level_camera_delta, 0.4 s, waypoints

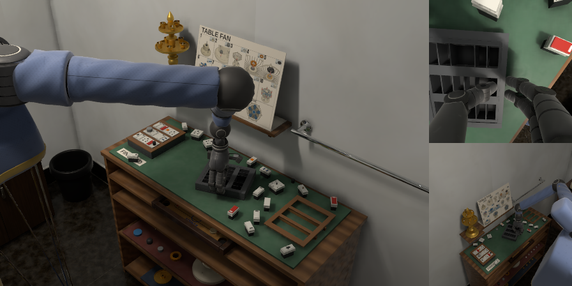R 11 1186 1449, 0 100 0, -34 -1 -94, 15, tips 0 -19 177, 15 19 178, -15 19 178. Base. Camera 1238, -1 56 83, 100 1 0

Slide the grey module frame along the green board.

R494500493500500500485t500512496i500490497m500490497 B500500500
